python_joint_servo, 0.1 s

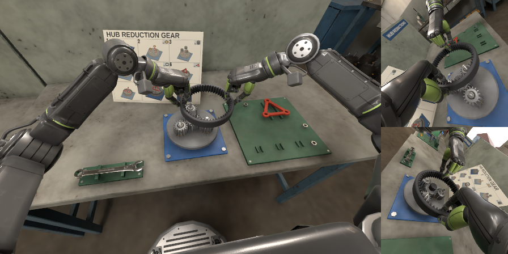R joints 67 61 -52 102 107 -69 -33, 477 -212 145, 6 16 -98, 37 91 17, 2, tips 16 33 124, 16 56 125, 6 45 63, -10 43 56, -22 42 51. L joints 69 20 -53 96 77 -73 -8, 491 -44 149, 6 -16 -99, -30 94 -17, 1, tips 14 -35 124, 17 -58 125, 7 -45 63, -10 -43 56, -22 -42 51. Torso joints 355. Base. Head -9 50. Camera 101 -14 489, 63 -10 -77, -16 -99 0
right.servo_j([1.162, 1.063, -0.901, 1.774, 1.864, -1.204, -0.571])
right.gripper.move(0.002)
right.move_thumb(0.016, 0.033, 0.124)
right.move_index(0.016, 0.056, 0.125)
right.move_middle(0.006, 0.045, 0.063)
right.move_ring(-0.010, 0.043, 0.056)
right.move_little(-0.022, 0.042, 0.051)
left.servo_j([1.206, 0.353, -0.923, 1.670, 1.340, -1.275, -0.141])
left.gripper.move(0.001)
left.move_thumb(0.014, -0.035, 0.124)
left.move_index(0.017, -0.058, 0.125)
left.move_middle(0.007, -0.045, 0.063)
left.move_ring(-0.010, -0.043, 0.056)
left.move_little(-0.022, -0.042, 0.051)
torso.move(0.355)
base.move(0.000, 0.000, 0.000)
head.move(-0.157, 0.874)

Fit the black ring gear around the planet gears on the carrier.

right.servo_j([1.181, 1.019, -0.948, 1.860, 1.781, -1.139, -0.430])
right.gripper.move(0.000)
right.move_thumb(0.020, 0.062, 0.111)
right.move_index(0.022, 0.027, 0.110)
right.move_ring(-0.010, 0.043, 0.055)
right.move_little(-0.021, 0.042, 0.051)
left.servo_j([1.171, 0.449, -0.880, 1.720, 1.407, -1.294, -0.207])
left.gripper.move(0.000)
left.move_thumb(0.023, -0.064, 0.111)
left.move_index(0.022, -0.030, 0.111)
left.move_ring(-0.011, -0.042, 0.056)
left.move_little(-0.021, -0.041, 0.051)
